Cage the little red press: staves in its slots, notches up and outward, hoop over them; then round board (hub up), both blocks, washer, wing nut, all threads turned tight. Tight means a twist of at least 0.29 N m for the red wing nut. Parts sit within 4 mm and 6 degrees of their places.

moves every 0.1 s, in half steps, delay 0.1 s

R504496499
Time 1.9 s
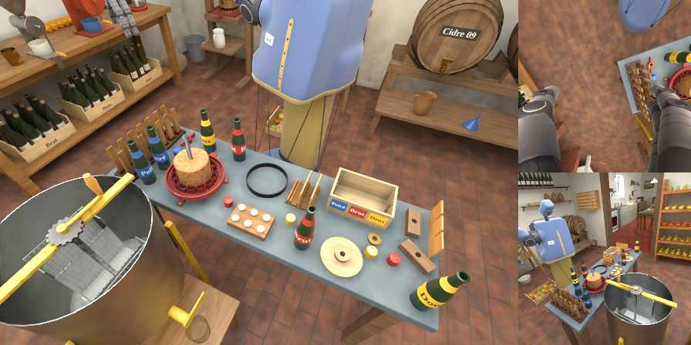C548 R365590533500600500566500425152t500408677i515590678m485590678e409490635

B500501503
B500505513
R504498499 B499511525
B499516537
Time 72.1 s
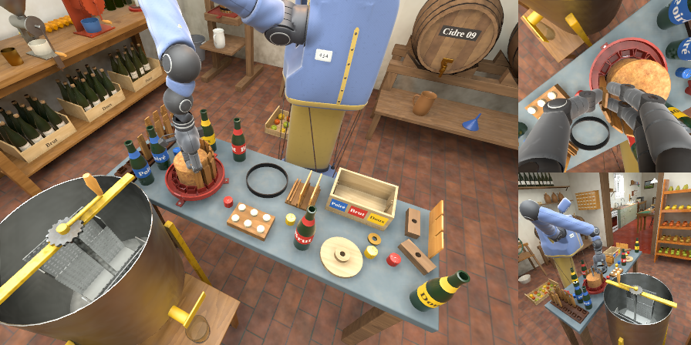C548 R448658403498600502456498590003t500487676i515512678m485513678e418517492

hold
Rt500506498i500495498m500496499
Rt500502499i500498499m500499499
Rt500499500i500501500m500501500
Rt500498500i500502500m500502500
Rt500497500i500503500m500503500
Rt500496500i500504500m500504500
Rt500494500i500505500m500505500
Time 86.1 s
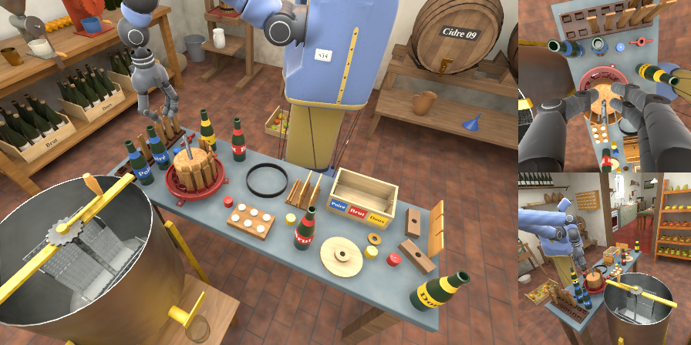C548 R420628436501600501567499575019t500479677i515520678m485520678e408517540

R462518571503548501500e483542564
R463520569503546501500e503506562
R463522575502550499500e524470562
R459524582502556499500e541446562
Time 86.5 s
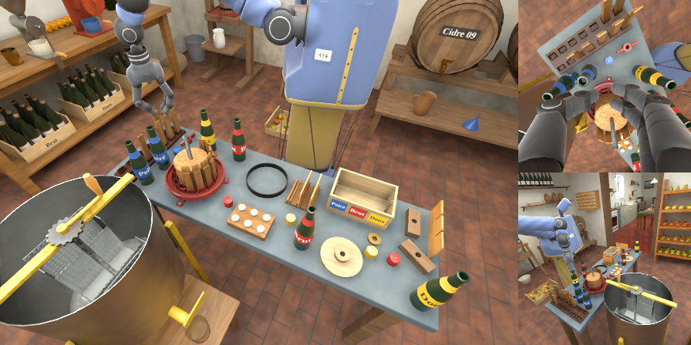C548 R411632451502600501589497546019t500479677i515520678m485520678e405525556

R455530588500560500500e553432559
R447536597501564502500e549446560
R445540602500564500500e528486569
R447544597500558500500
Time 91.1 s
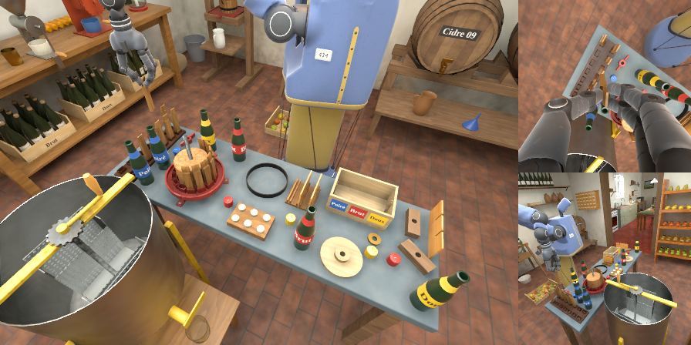C548 R397615470502600501600498510003t500487677i515513678m485513678e429496574

R552468387498452501500e478502412
R554478388498452501500e477508409
R554490386497454499500e492494397
R556498385498454501500e489500394
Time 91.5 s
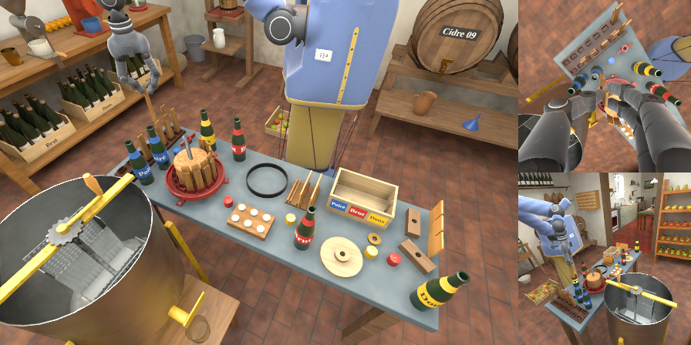C548 R409609445501600501590499544003t500487677i515513678m485513678e428493553

R554504388498456501500e482516399
R552512389497458499500
R550520389496460499500
R551528391496460499500
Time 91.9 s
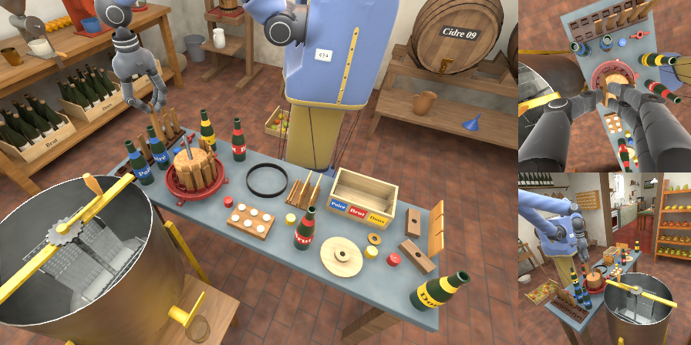C548 R420611420500600502570498571003t500487677i515513678m485513678e428492529

R549544398496462499500
R543562413496466501500
R525586448496474501500e464562434
R507600483497482499500e421600469
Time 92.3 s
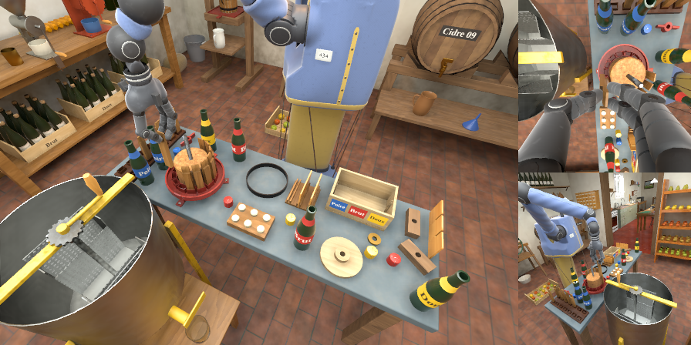C548 R431623398499600502548499588003t500487677i515513678m485513678e433492505

R495598504497490499500e426594486
R498582507
R507562502
R509544501
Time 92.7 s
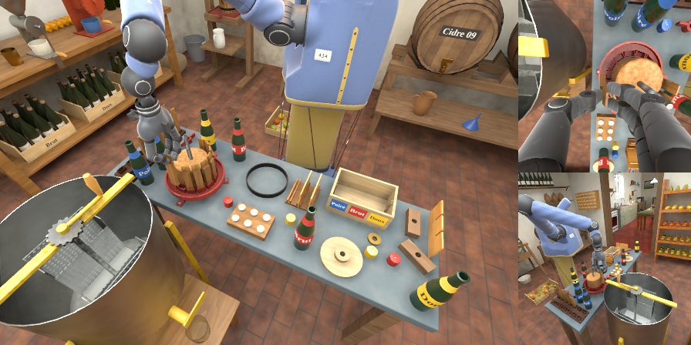C548 R430644398500600501543499591003t500487677i515513678m485513678e421509499

R503524501
R499508503
hold
hold
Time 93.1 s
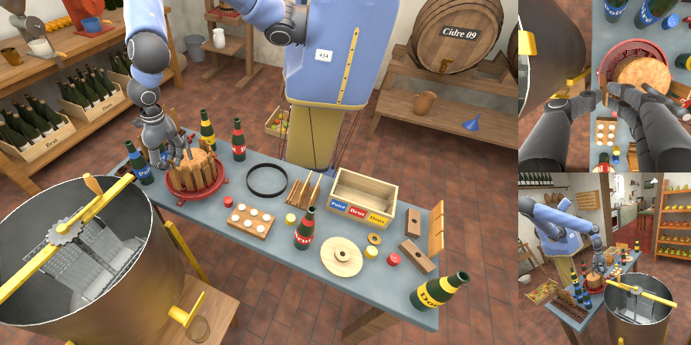C548 R430649398500600501543500590003t500487677i515513678m485513678e420512496

R507500517497502499500
R512504530
R510504530499502498500
R509504520
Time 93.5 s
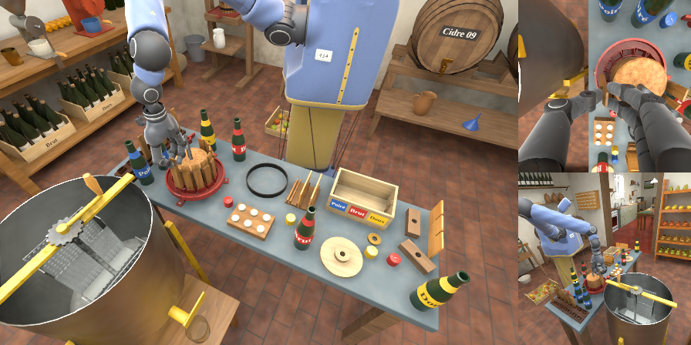C548 R431650402500600499544500590003t500487677i515513678m485513678e418513500

R507504510
R506506504
R503506503
R501506504
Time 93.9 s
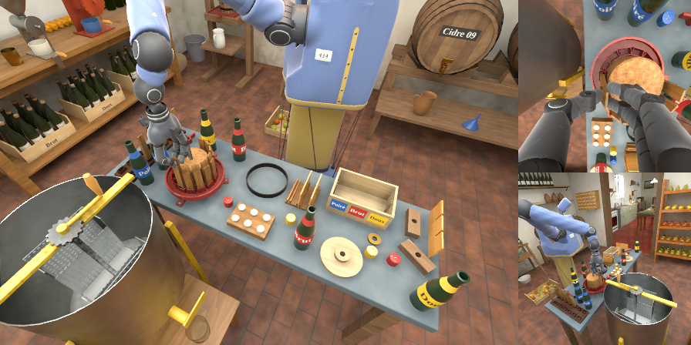C548 R432652403501600500544500590003t500487677i515513678m485513678e417514501

R503508501
R503512501
R502514499
R502516499
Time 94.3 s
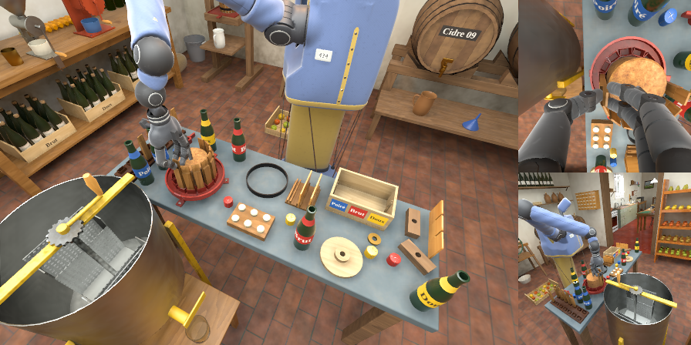C548 R432655404501600500544500590003t500487677i515513678m485513678e416515501

R502514499502500499500
R502510499
hold
hold
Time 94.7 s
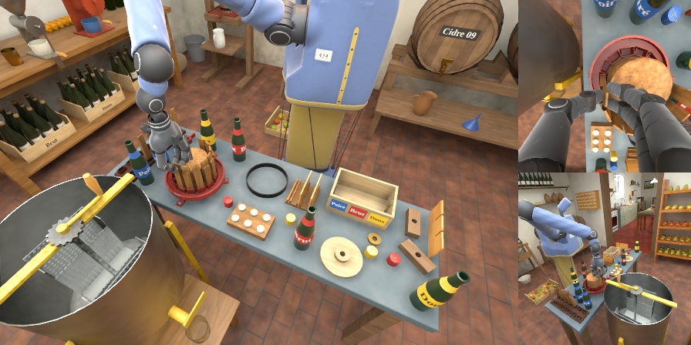C548 R432658403501600501544499590003t500487677i515513678m485513678e416516498

hold
hold
R503498501t500506497i500495498m500495498
Rt500502499i500498499m500498499
Rt500499500i500501500m500501500
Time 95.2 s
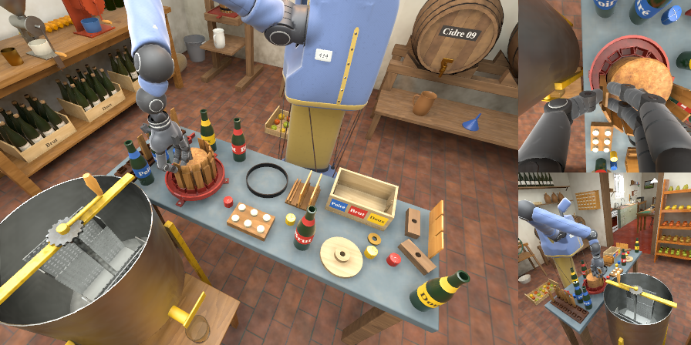C548 R432658403501600501544499590003t500487677i515513678m485513678e416516498

Rt500498500i500502500m500502500
Rt500497500i500503500m500503500
Rt500496500i500504500m500504500
Rt500493500i500506500m500505500
Rt500495500i500504500
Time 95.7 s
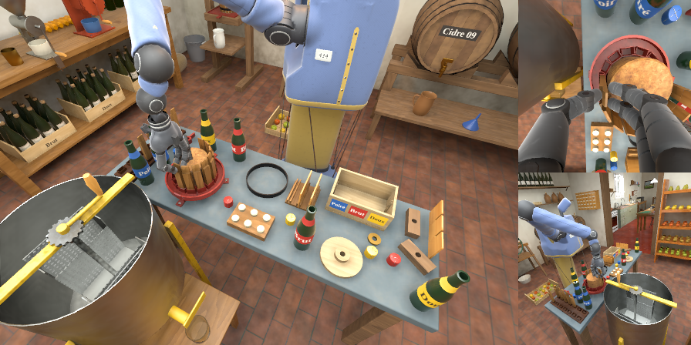C548 R432658403501600501544499590010t500484677i515516678m485516678e416516498

hold
hold
R501492502
R501474502
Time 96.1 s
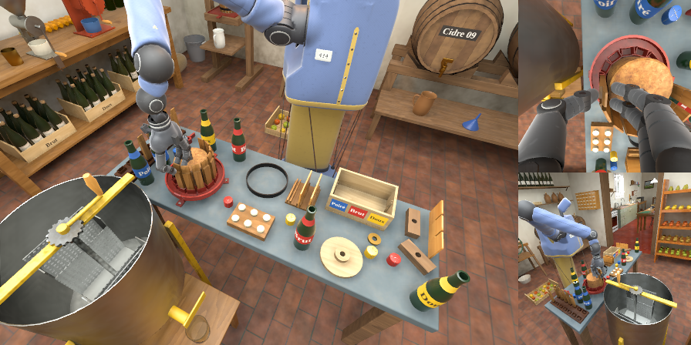C548 R432658403501600501544499590019t500479677i515520678m485520678e416516498

R503450501
R505426503
R502408506500502500500
R494398521501510502500e508470544
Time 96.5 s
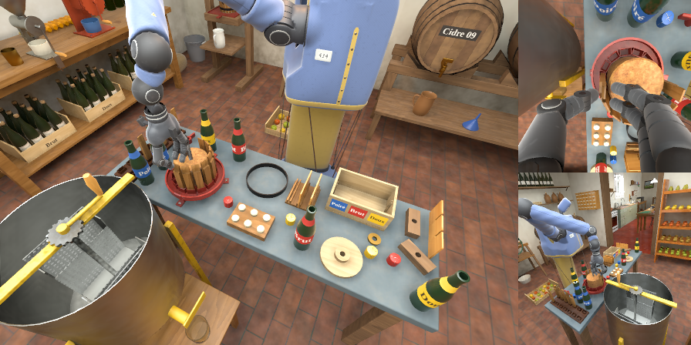C548 R432649403501600501544499590019t500479677i515520678m485520678e418512502

R486402542503520501500
R475432573502530499500
R466464597502538499500
R462486605502540499500
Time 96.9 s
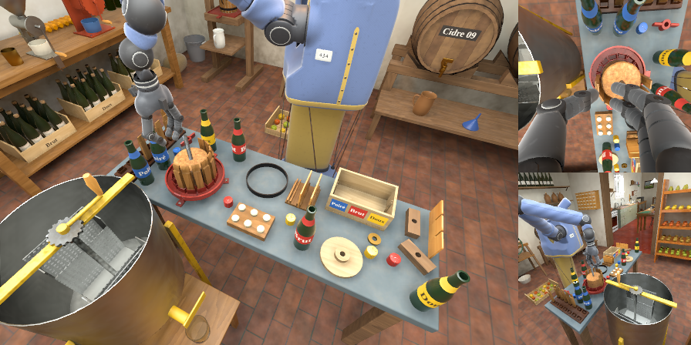C548 R428630412501600500556499583019t500479677i515520678m485520678e417507517

R465498600503538501500
R469502594503538501500
R471504587503538501500
R473508584503538501500e497512575
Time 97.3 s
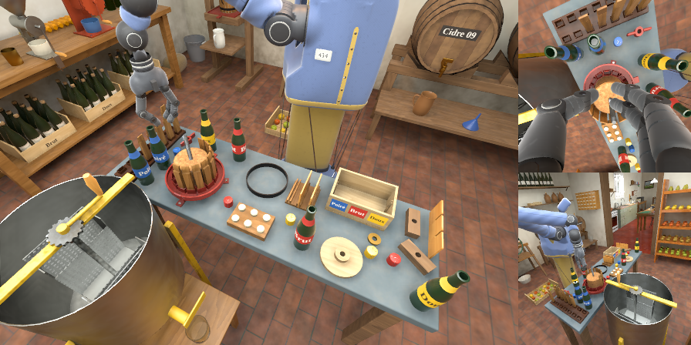C548 R420629433502600500578499563019t500479677i515520678m485520678e409515540

R473510584504538499500e524470568
R469512594504542499500e545444568
R467514601503546501500e559430565
R464518604501548502500e556442568
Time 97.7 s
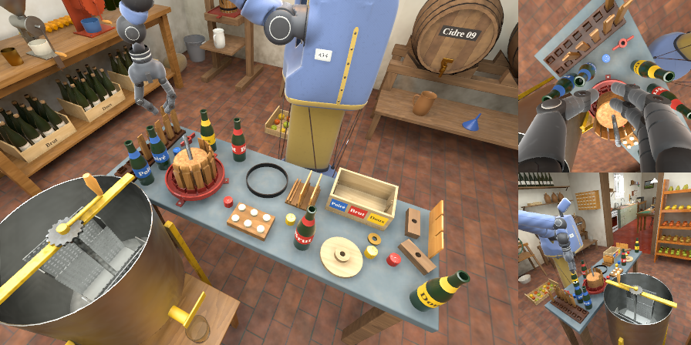C548 R413632452503600500593497537019t500479677i515520678m485520678e413511558

R463522607500548500500e533482578
R460528612502550499500e517512587
R457534615502552499500e514522588
R462538609500548500500e515522579
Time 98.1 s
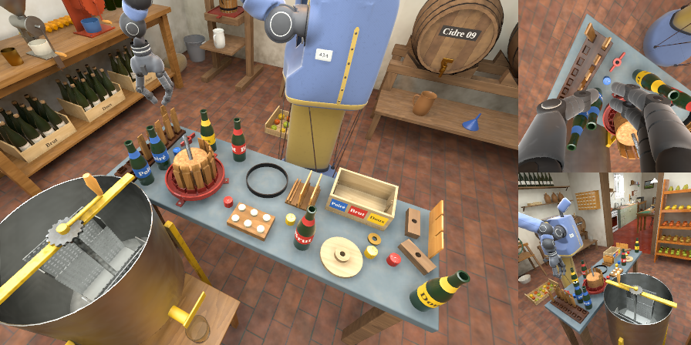C548 R404637476503600499600497500019t500479677i515520678m485520678e422505576

R467542601500542500500e516516564
R473546586503534501500e508516546
R479548566503526501500
R486548542503520501500
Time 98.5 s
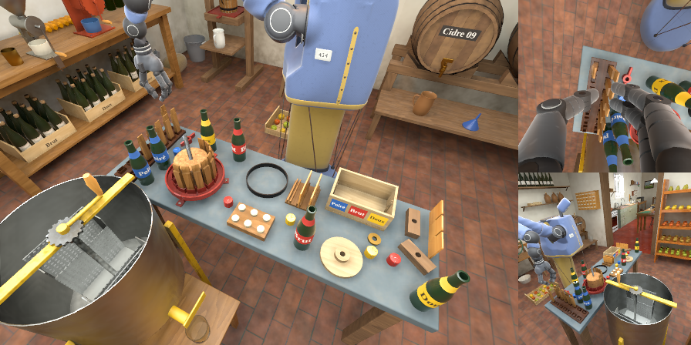C548 R396647498503600498595496468019t500479677i515520678m485520678e426509592

R493546519501514502500
R500530506500508500500
R503510501
hold
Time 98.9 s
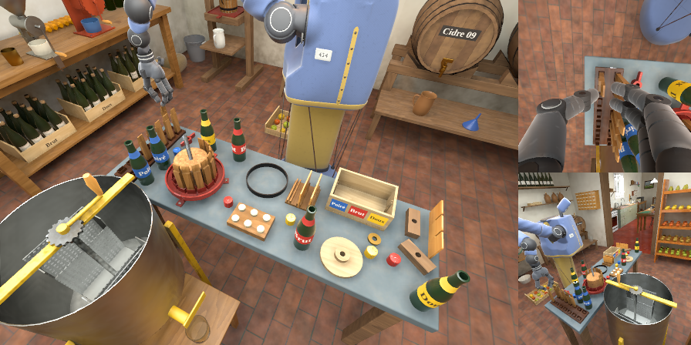C548 R393657504503600498590496458019t500479677i515520678m485520678e424513594

hold
R502500499
R498514501
R497526499501500502500
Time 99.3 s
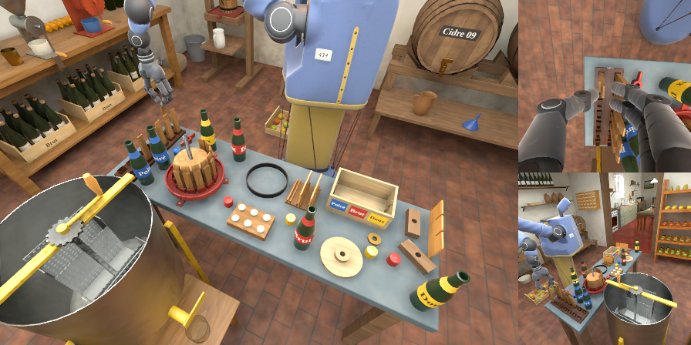C548 R393657503503600498590496458019t500479677i515520678m485520678e424513594

R499532498
R500530500
R503522501
R503514501
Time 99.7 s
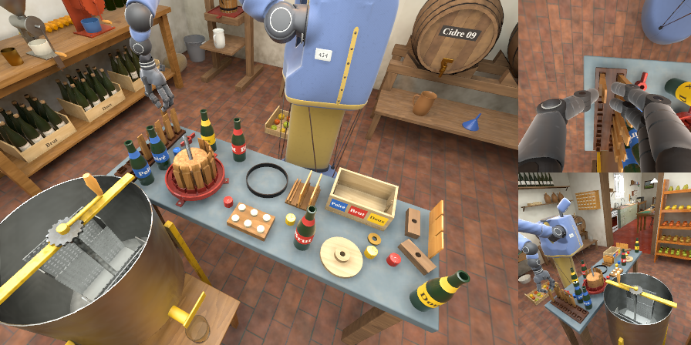C548 R392664503503600499590497458019t500479677i515520678m485520678e420517592

hold
R503498501
hold
hold
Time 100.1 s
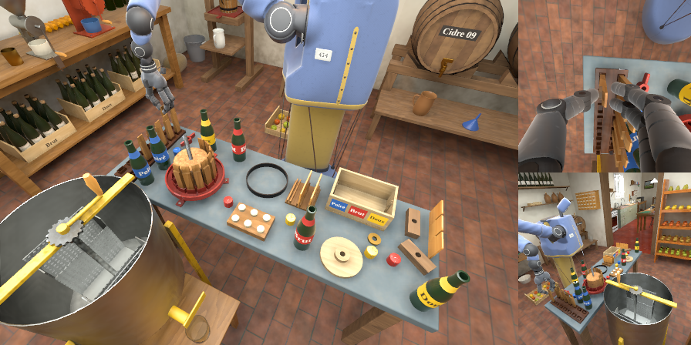C548 R393666503502600499590497458019t500479677i515520678m485520678e419518592

R502498499t500505500i500496500m500496500
Rt500506500i500495500m500495500
Ri500495500m500495500
Rt500506500i500495500m500495500
Rt500506500i500495500m500495500
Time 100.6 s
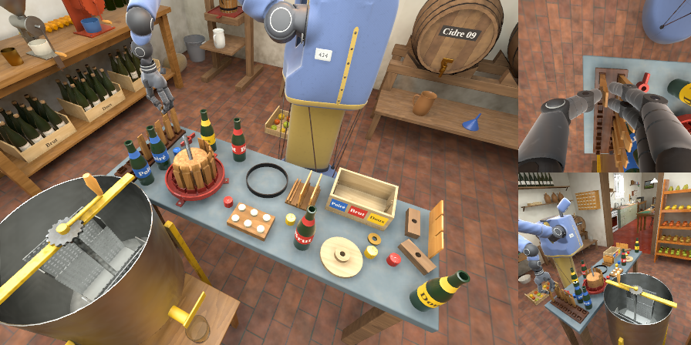C548 R392667503502600499590497458009t500484677i515515678m485515678e419518592

Rt500506500i500495500m500495500
Rt500502499i500498499m500498499
Rt500505497i500496498m500496498
R503498501t500508496i500494497m500494497
hold
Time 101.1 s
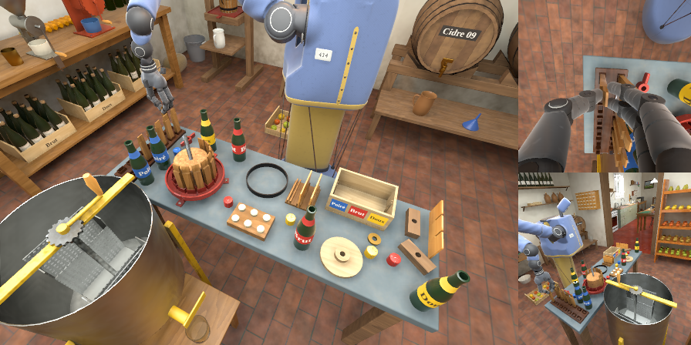C548 R392666503502600499590497458005t500486677i515514678m485513679e419518592

R503492501t500509496i500494497m500493497
R503472501500498500500i500494498
R503446501
R504422501500494500500
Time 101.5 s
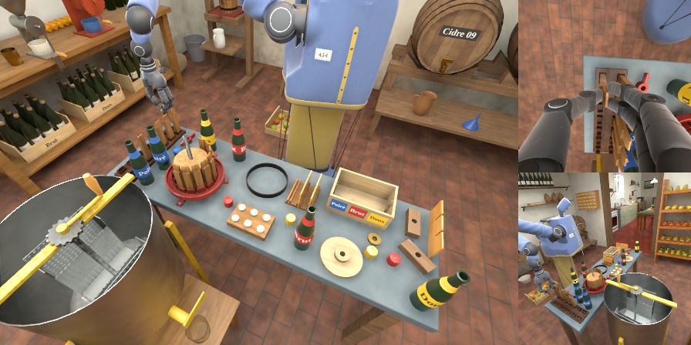C548 R392663503502600499591497458003t500487677i515513678m485513678e422515593

R503404497500486500500
R506390487502480499500
R510384474502478499500
R514384453500474500500
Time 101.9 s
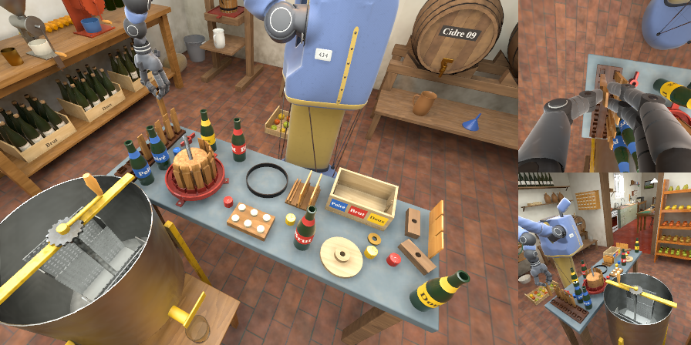C548 R393641501502600499595498469003t500487677i515513678m485513678e431504594

R519396435500472500500e503478470
R525412414500470500500e478500457
R529428400500470500500e475494435
R530444392500468500500
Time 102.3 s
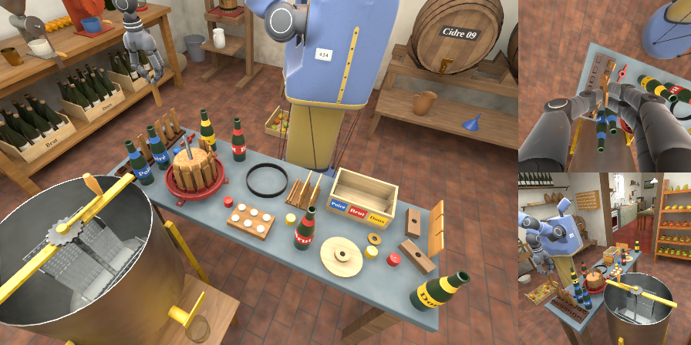C548 R397621488502600500599498487003t500487677i515513678m485513678e432500588

R535454386500468500500
R536466383500468500500
R537478385500468500500e474498399
R534488390498468501500e471508404
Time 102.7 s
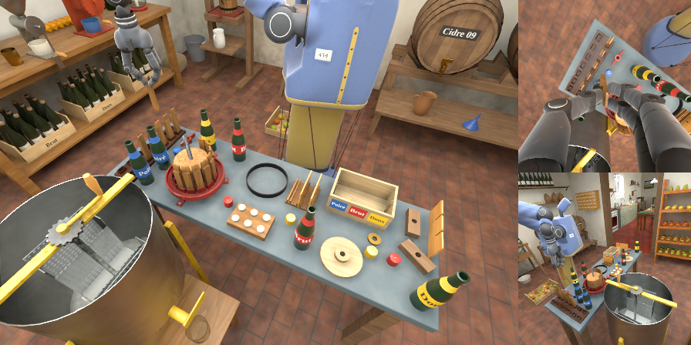C548 R405611460501600501599499514003t500487677i515513678m485513678e428494562

R531494395498470501500e462526414
R531500395496472499500e461532412
R531506395496474499500e476520407
R533510395498474501500e494504397
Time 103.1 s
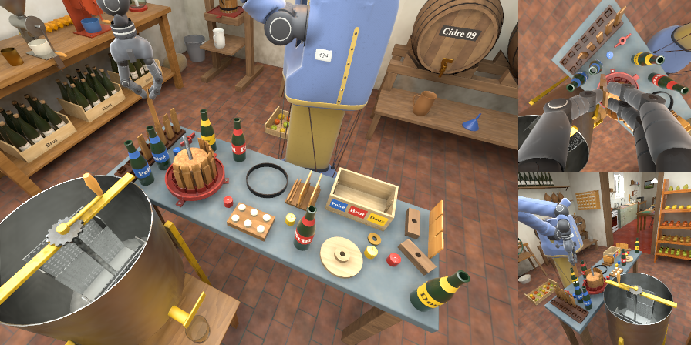C548 R411611439501600501594499534003t500487677i515513678m485513678e423496546

R535518392498474501500e507500391
R533528393496474501500
R529548402496476501500
R524568423496478499500
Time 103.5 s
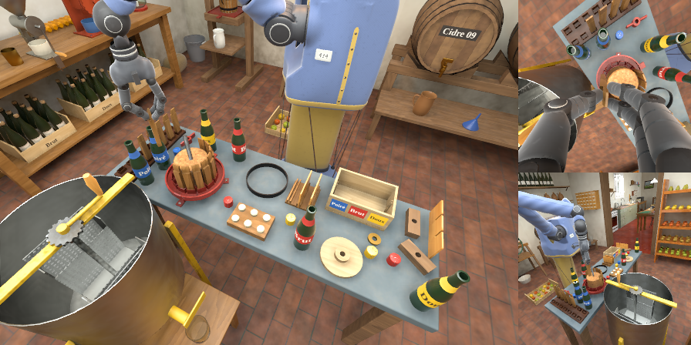C548 R420617412500600502584499554003t500487677i515513678m485513678e427496516

R512590460497484499500
R501598491496490501500
R499588504496494501500
R502574506
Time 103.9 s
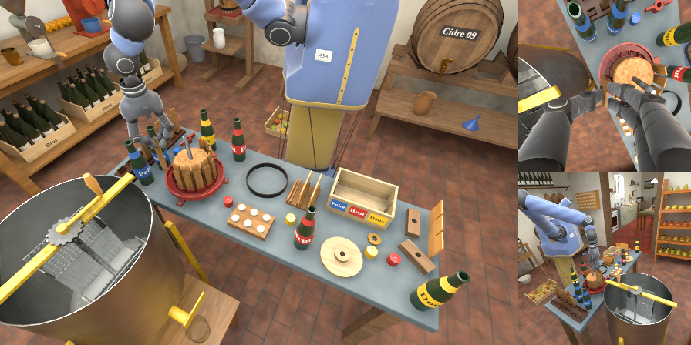C548 R422634404500600501578499562003t500487677i515513678m485513678e424502507

R503558503
R503542501
R501518502
hold
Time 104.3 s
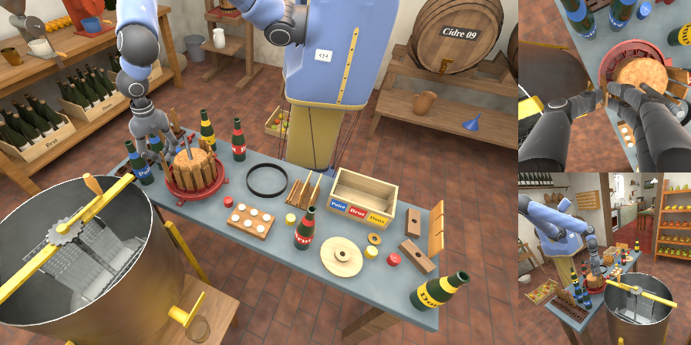C548 R422648404500600501578500563003t500487677i515513678m485513678e420508503

R503496503
hold
hold
R513502513498502501500
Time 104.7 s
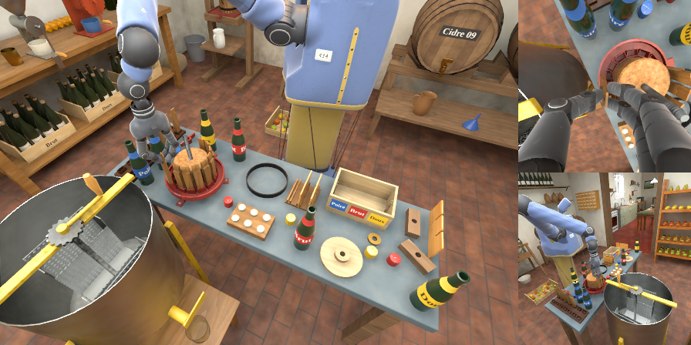C548 R422649405500600500578500563003t500487677i515513678m485513678e420509503

R522506522498504501500
R521504520
R516502512
R510504505
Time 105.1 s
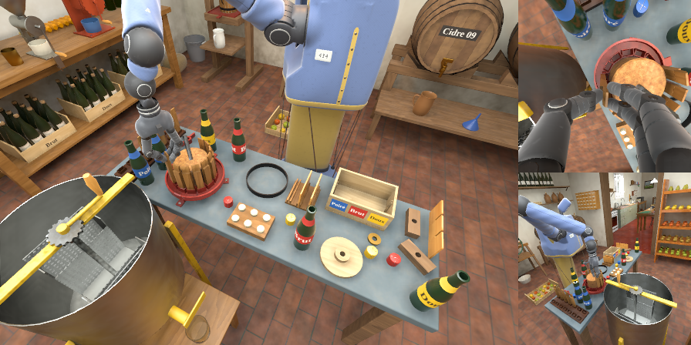C548 R425650408499600499579501562003t500487677i515513678m485513678e418509506

R505506503
R503506503
R501506504
R501508502t500508497i500493497m500494498
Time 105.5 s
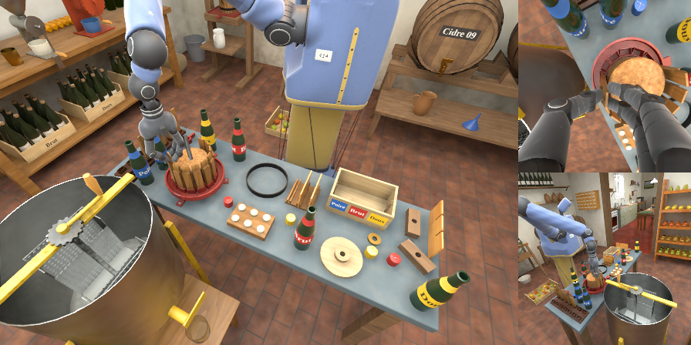C548 R426652408499600500579501562003t500487677i515513678m485513678e418510505

R503512501
R502514499
R500516500501500497500
R500514500
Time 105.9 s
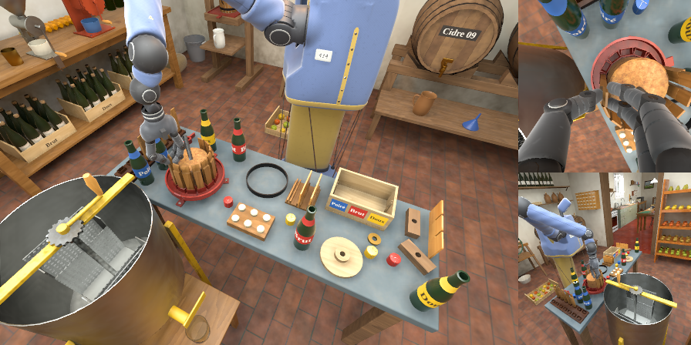C548 R426655408499600500579501562003t500487677i515513678m485513678e417512504

R501510502
R503504501
hold
hold
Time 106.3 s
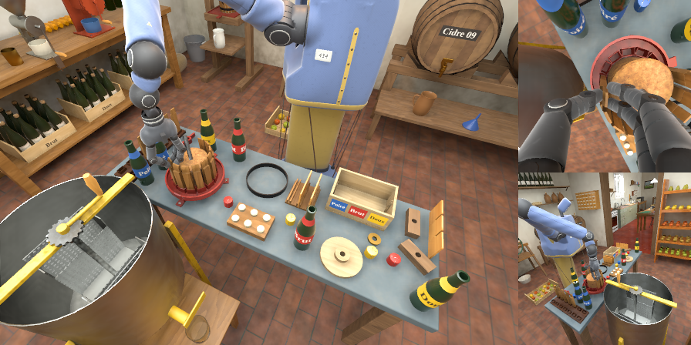C548 R425659408501600500579499562003t500487677i515513678m485513678e417513503

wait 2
Rt500504499i500497499m500497499
Rt500501500i500499500m500499500
Rt500499500i500502500m500502500
Rt500497500i500503500m500503500
Rt500496499i500504499m500504499
Rt500493500i500506500m500506500
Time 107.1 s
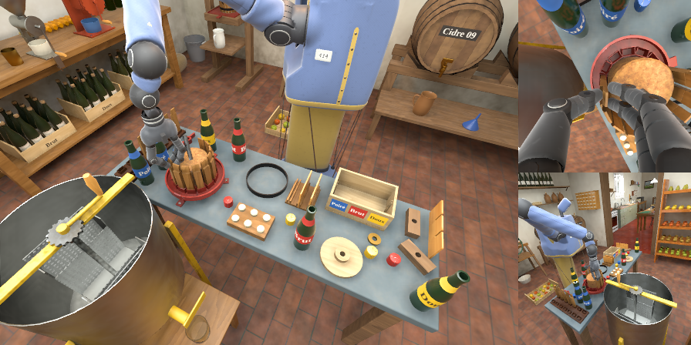C548 R425659408501600500579499562008t500485677i515515678m485515678e417513503

Rt500494500i500504500m500504500
Rt500496500m500503500
hold
hold
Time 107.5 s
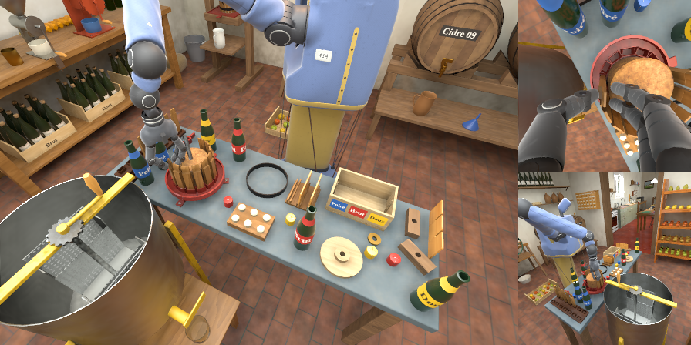C548 R425659408501600500579499562019t500478677i515520678m485520678e417513503

R503484501
R503460501
R498434507500504500500
R492414513502512499500
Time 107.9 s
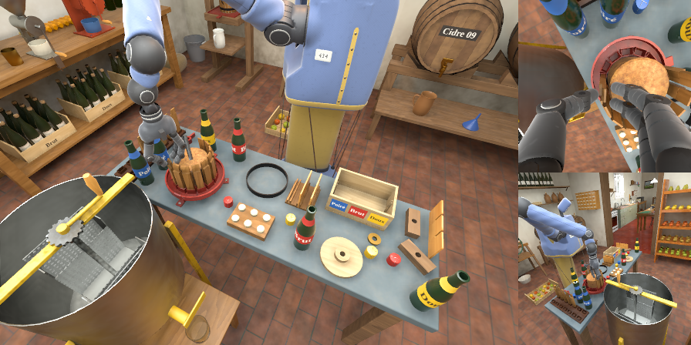C548 R425653408501600500579499561019t500478677i515520678m485520678e417512504

R471416534503524497500
R441432563503540495500
R417456588504552492500
R407474597504558492500
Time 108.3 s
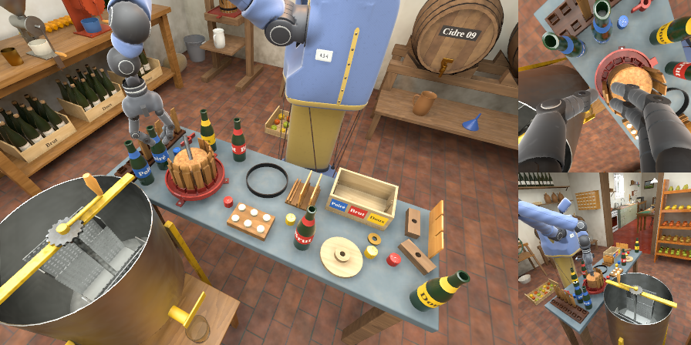C548 R413637421505600501593495537019t500478677i515520678m485520678e414509525

R407488597504560492500
R411500596504560492500e480526582
R414516593503560491500e495508569
R422534584502556493500e487528565
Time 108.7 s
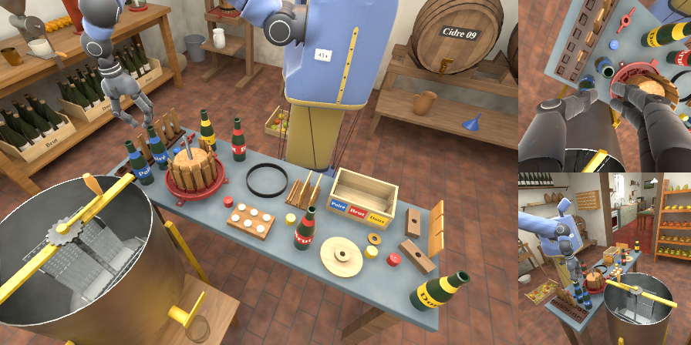C548 R393637441513599498599487492019t500478677i515520678m485520678e409515546

R438554568501548496500
R465572541501538496500
R487572517501528497500
R499560503500520500500
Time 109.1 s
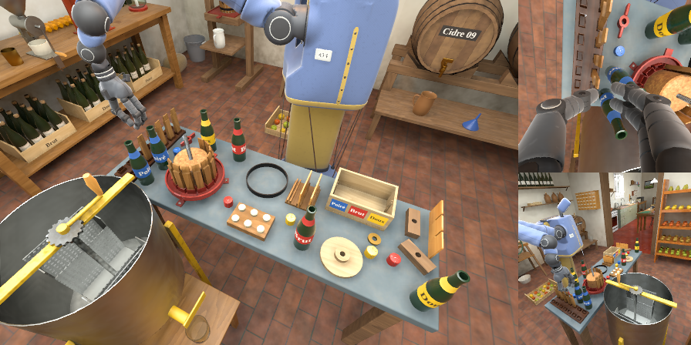C548 R384649450516599494592483465019t500478677i515520678m485520678e405525555

R503540501500512500500
hold
R503500503
hold
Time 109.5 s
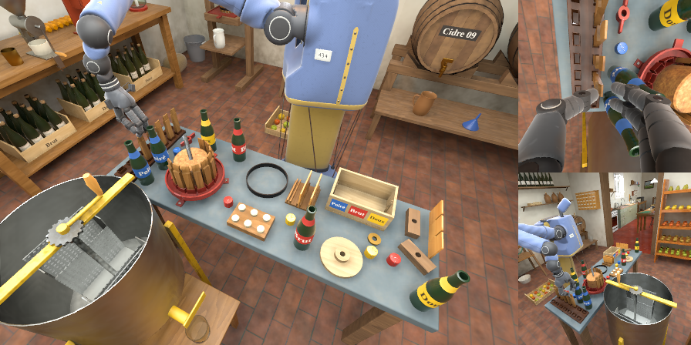C548 R383657450516598493589483458019t500478677i515520678m485520678e401532556

hold
R501512502498502501500
R499528503
R499534504
